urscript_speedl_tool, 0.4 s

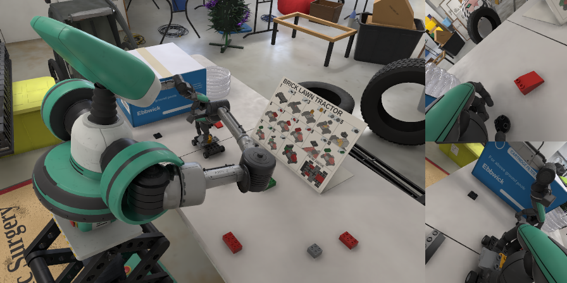R -27 796 1045, 3 100 0, -47 1 88, 14, tips 18 27 124, 18 67 125, 6 45 63, -10 43 56, -22 42 51. L -40 867 1314, 0 100 -1, -85 0 -53, 29, tips 16 -17 107, 16 -78 108, 6 -43 74, -10 -40 66, -22 -39 60. Base. Camera 1629, 1 62 79, 100 -1 0

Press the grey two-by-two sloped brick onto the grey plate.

speedl(in_tool([0.001, 0.052, 0.049, 0.00, 0.01, -0.19]), a=5) # right
rq_move(254) # right
set_thumb([0.000, 0.000, 0.000]) # right
set_index([0.000, 0.000, 0.000]) # right
set_middle([0.000, 0.000, 0.000]) # right
set_ring([0.000, 0.000, 0.000]) # right
set_little([0.000, 0.000, 0.000]) # right
speedl(in_tool([0.000, 0.000, 0.000, 0.00, 0.00, 0.00]), a=5) # left
rq_move(179) # left
set_thumb([0.000, 0.000, 0.000]) # left
set_index([0.000, 0.000, 0.000]) # left
set_middle([0.000, 0.000, 0.000]) # left
set_ring([0.000, 0.000, 0.000]) # left
set_little([0.000, 0.000, 0.000]) # left
set_base([0.000, 0.000, 0.000])
